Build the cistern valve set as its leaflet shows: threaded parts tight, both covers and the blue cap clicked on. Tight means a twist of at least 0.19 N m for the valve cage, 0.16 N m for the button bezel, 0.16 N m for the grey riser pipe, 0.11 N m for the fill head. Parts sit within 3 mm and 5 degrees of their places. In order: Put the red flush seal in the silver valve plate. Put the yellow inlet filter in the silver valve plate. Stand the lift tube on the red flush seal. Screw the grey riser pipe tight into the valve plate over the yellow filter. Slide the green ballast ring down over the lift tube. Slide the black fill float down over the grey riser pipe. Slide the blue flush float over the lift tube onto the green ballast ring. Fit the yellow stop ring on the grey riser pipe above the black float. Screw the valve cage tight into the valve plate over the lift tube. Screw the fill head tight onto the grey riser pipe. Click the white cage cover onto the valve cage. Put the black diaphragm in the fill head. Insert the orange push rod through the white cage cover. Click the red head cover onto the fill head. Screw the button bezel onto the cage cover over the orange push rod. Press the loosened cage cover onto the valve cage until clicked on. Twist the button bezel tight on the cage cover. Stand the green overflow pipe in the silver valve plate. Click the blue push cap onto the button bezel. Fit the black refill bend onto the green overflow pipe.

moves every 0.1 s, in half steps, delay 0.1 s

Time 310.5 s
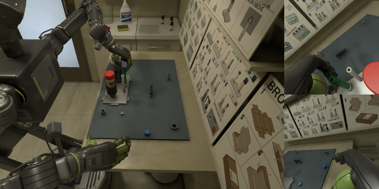C542 R473625332501557582600500498096t515488623i521606624m504606625r487607622l472604602e377607270 L475638448501600500400501503010t515467624i524440625m506442625r490457556l478458551e425585522

L499508502
hold
hold
R494498501502502504500 Lt501490497i499507498m500504499
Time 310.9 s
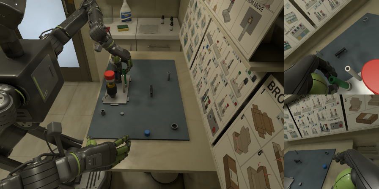C542 R473625332501557582600500498096t515488623i521606624m504606625r487607622l472604602e377607270 L475640448501600500400501503010t515467624i524440625m506442625r490457556l478458551e426586522

R487496500505506509500 L499498502500498500500t500497499i500502499m500501499
R479496501510510516500 Lt500501500i500499500m500499500
R473496501512512520500 L499494502500502500500t500503500i500497500m500497500
R473498501512512520500 L499480502t500505500i500495500m500495500
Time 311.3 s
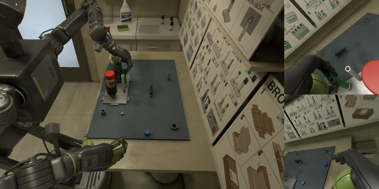C542 R469624332501552586599511492096t515488623i521606624m504606625r487607622l472604602e373606271 L475639448501600501400501503014t515469624i524439625m506440625r490457556l478458551e426585522

R476500501511510519500 L501464498t500516500i501484500m500482500r500502504l500502503
R483502502509508515500 L507446482t500513500i499485500r500501504l500501503e505466481
R489502501505506509500 L515434463i499490500m500489500r500502507l501502506e517450463
L523448436l501501503
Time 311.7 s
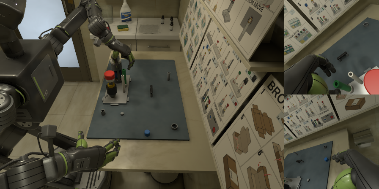C542 R465625333501546589597523487096t515488623i521606624m504606625r487607622l472604602e368604272 L477629444501600500400501504043t515482624i524424625m506424625r490459560l478459554e427579518

R498498499502500501500 L531470417r500500504
L534494410r500500502l500500502
L534510410r500500502
L533524414e555486413
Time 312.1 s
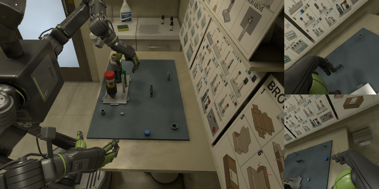C542 R465625332501545589596523487096t515488623i521606624m504606625r487607622l472604602e368604272 L484626424500600501400500504044t515483624i524424625m506424625r490459564l478460557e440572501

R499498504 L532532415r500500502l500500502
L531538417
L530542419
L531542420l501501501
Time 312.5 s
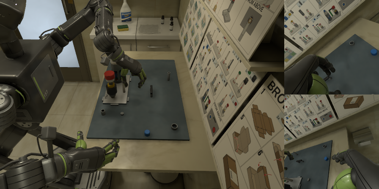C542 R465625333501545589596523487096t515488623i521606624m504606625r487607622l472604602e368604272 L490633407500600501400500504044t515483624i524424625m506424625r490459566l478460559e449572486

L531544420e532520413
L530544419
L530542419
L530542419
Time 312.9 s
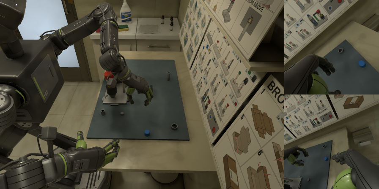C542 R465625332501545589596523487096t515488623i521606624m504606625r487607622l472604602e368604272 L497644386500600501400500504044t515483624i524424625m506424625r490459566l479461560e457579462

L530542421501500498500
L528540430e515564427
L522538444e515576443
L514534467e511566468
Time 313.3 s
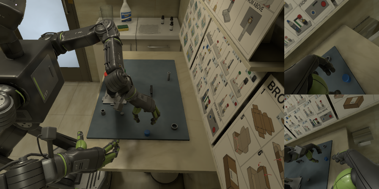C542 R465625332501545589596523487096t515488623i521606624m504606625r487607622l472604602e368604272 L503654370500600502400500504044t515483624i524424625m506424625r490459566l479461560e461592446

L504526488e507548485
L500514500e504526495
Le501510498
L499498502
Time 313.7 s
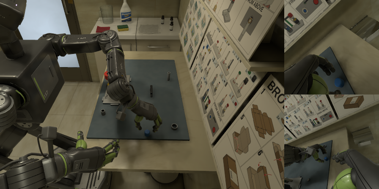C542 R465625333501545589596523487096t515488623i521606624m504606625r487607622l472604602e368604272 L504658368501600501400501504044t515483624i524424625m506424625r490459566l479461560e462599445

hold
L499500502t500495500i500505500m500505500
L499510502e503518497
L497520500i500505500m500505500e504536498
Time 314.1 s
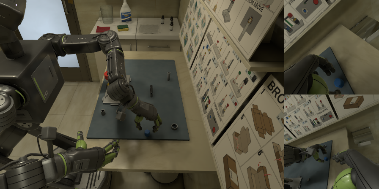C542 R465625332501545589596523487096t515488623i521606624m504606625r487607622l472604602e368604272 L504659368501600501400501504038t515480624i524427625m506427625r490459566l479461560e462601445

L497522500t500496500i500505500m500505500e503536500
L499520502i500505500m500505500e501526498
L497510503t500497500i500505500m500505500e501514496
Lt500496500i500505500m500505500
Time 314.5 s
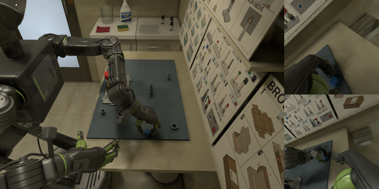C542 R465625333501545589596523487096t515488623i521606624m504606625r487607622l472604602e368604272 L504663368501600501400501504029t515477624i524432625m506432625r490459566l479461560e463606445

Li500505500m500505500
Lt500496500i500505500m500505500
L499498502t500496500i500505500m500505500
Lt500496500i500505500m500505500
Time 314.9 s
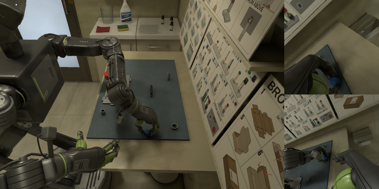C542 R465625333501545589596523487096t515488623i521606624m504606625r487607622l472604602e368604272 L504663368501600501400501504020t515473624i524438626m506438625r490459566l479461560e463606445

Lt500499500i500501500m500501500
Lt501492498i499503498m500503498r500500499l500499499
Lt501484495i498507497m500506496r500500497l501500497
Lt502479493i498510496m499509495
L499494502m499508496r500500497l501500497
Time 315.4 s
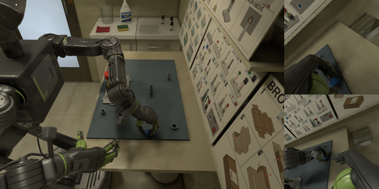C542 R465625333501545589596523487096t515488623i521606624m504606625r487607622l472604602e368604272 L504663368501600501400501504017t515471624i524439625m506440625r490459565l479461558e463606445

L497482503500506500500i498511497m499509497r500500497l501500497e501502506
L494466508500512500500m500509497e503508518
L486450527500522500500r500500497l500500498
L478442549498532499500t501482494r500500497l500500498
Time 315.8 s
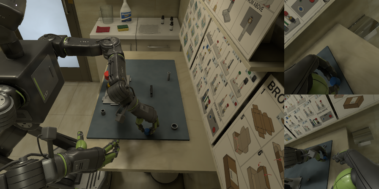C542 R465625332501545589596523487096t515488623i521606624m504606625r487607622l472604602e368603272 L503659369500600501401500510016t516470624i523439626m506440625r490460561l480461555e463606450

L469444570497540500500
L462446582499546502500r500499497l500499498
L458448590502548501500
L458450590500546500500e471480618
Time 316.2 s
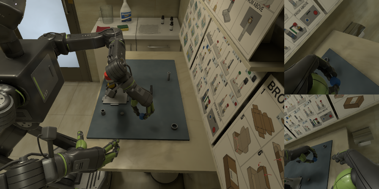C542 R465625333501545589596523487096t515488623i521606624m504606625r487607622l472604602e368604272 L497647385501600500408501540016t515470624i523439626m506440625r490459558l479460553e462603475

L458450590499546502500e464486612
L458448590500548503500r500499499l500499499
L460450591500548503500
L460452591500548503500
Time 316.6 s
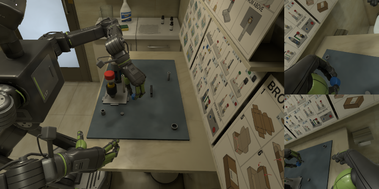C542 R465625333501545589596523487096t515488623i521606624m504606625r487607622l472604602e368604272 L488636404501600500428500569016t515470624i523439626m506440625r490458557l479459552e453601498

L457454591500548503500r499499499l500499499
L457454591499546502500
L459456593500546500500
L460458594502548501500
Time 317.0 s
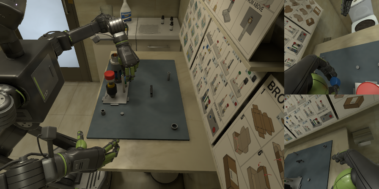C542 R465625333501545589596523487096t515488623i521606624m504606625r487607622l472604602e368604272 L480627424501600500456500590016t515470624i523439626m506440625r490457556l478458551e441603514

L460458594500548503500e450500547
L459458593500548503500
L460458591502546501500
L461462587502544501500
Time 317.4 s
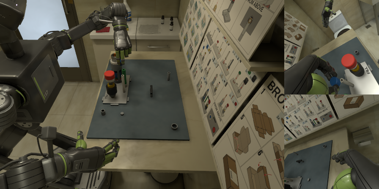C542 R465625333501545589596523487096t515488623i521606624m504606625r487607622l472604602e368604272 L471618444501600500491500600016t515470624i523439626m506440625r490457556l478458550e431603523

L468472575500538503500
L475482560500530503500e479494514
L484500536500522503500e484496510
L492512517502514501500
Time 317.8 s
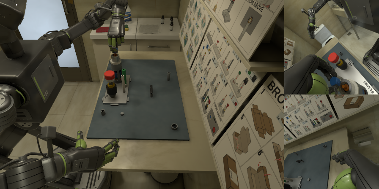C542 R465625333501545589596523487096t515488623i521606624m504606625r487607622l472604602e368604272 L465613459501600500516500599016t515470624i523439626m506440625r490457556l478458550e426603527

L498512506
hold
Lt500482495
hold
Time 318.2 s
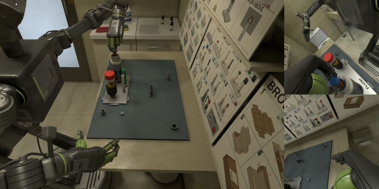C542 R465625333501545589596523487096t515488623i521606624m504606625r487607622l472604602e368604272 L464615460500600501520499598016t515470624i523439626m506440625r490457556l478458550e426604527

hold
L499500502497500503500
L502502501496500505500
L502504501496500505500
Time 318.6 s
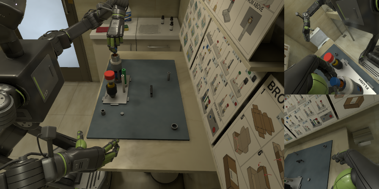C542 R465625333501545589596523487096t515488623i521606624m504606625r487607622l472604602e368604272 L464615460499600500520500598016t514471624i523440626m506440625r490457556l478458550e426604527

L499502502497500503500
L499500502
hold
Lt503481494i499510496
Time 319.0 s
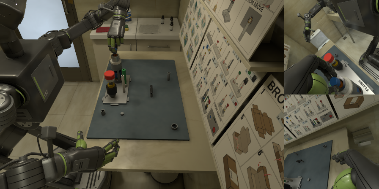C542 R465625333501545589596523487096t515488623i521606624m504606625r487607622l472604602e368604272 L464616460497600498520502598016t514471624i523440626m506440625r490457556l478458550e426605527

hold
hold
L497500500
L497502500501500498500
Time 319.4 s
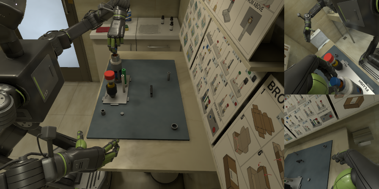C542 R465625333501545589596523487096t515488623i521606624m504606625r487607622l472604602e368604272 L464616460497600498520502598016t514471624i524440625m506440625r490457556l478458550e426605527

L498506499
L498510499
hold
L500502503
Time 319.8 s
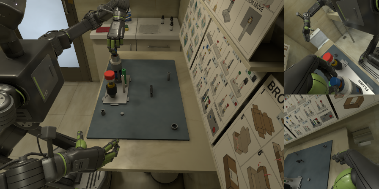C542 R465625333501545589596523487096t515488623i521606624m504606625r487607622l472604602e368604272 L464617459498600499520501598016t514471624i524440625m506440625r490457556l478458550e425605527

hold
hold
L500506500
L500512500
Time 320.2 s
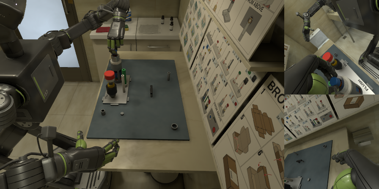C542 R465625333501545589596523487096t515488623i521606624m504606625r487607622l472604602e368604272 L464618459498600499520501598016t514471624i524440625m506440625r490457556l478458550e425606527

L497512500
L497510500
hold
L499506502
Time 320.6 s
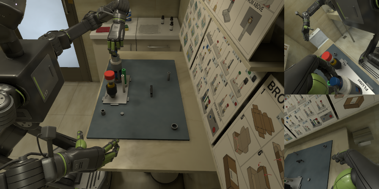C542 R465625333501545589596523487096t515488623i521606624m504606625r487607622l472604602e368604272 L464620459498600499520502598015t514471624i524440625m506440625r490457556l478458550e425606528

Lt504481494
hold
hold
L499510502
L499514502
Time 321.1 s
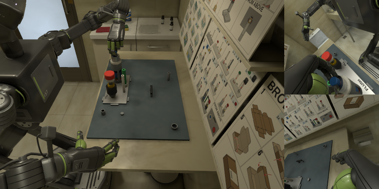C542 R465625333501545589596523487096t515488623i521606624m504606625r487607622l472604602e368604272 L464620459498600499520502598015t515471624i524440625m506440625r490457556l478458550e425606528

hold
hold
L500506503t502485496i498507498m500506498
L500500503502498501500t501495499i499502499m500502499
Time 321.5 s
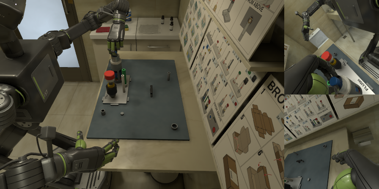C542 R465625333501545589596523487096t515488623i521606624m504606625r487607622l472604602e368604272 L464620459498600499520502598015t515471624i524440625m506441625r490457556l478458550e425606528

L499498502t500501500i500499500m500499500
L499498502500502500500t500503500i500497500m500497500
L499496502t500505500i500495500m500495500
L500490500t500508500i500489500m500489500r500500503l500502504
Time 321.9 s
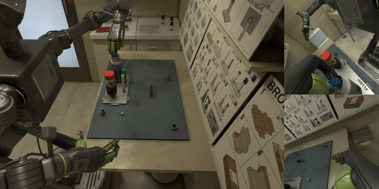C542 R465625333501545589596523487096t515488623i521606624m504606625r487607622l472604602e368604272 L464620460498600499521501598020t515473624i524438625m506438625r490457556l478458550e425606527

L500476500t500505500i500491500r500501504l500501503
L499464502t500502500i500495500m500494500r500502507l501502506
L499466502t500499500r500501504l501501502
L499476502r500499504l501502503
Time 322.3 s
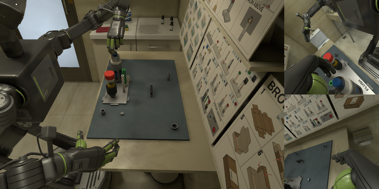C542 R465625333501545589596523487096t515488623i521606624m504606625r487607622l472604602e368604272 L464614460498600499521501598035t515479624i524429625m506428625r490459561l478460555e427604526

L500488500r500500502l501501503
Lr500500502
hold
Lr500501501
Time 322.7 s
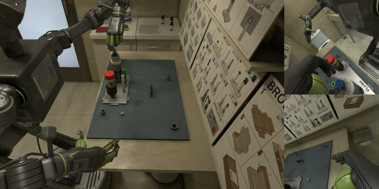C542 R465625333501545589596523487096t515488623i521606624m504606625r487607622l472604602e368604272 L464612459498600499521501598034t515478624i524429625m506428625r490459565l479462559e427604526

Lr500501501l500499501 B500501500
B500509500
Lr500500501 B500523500
B501538500
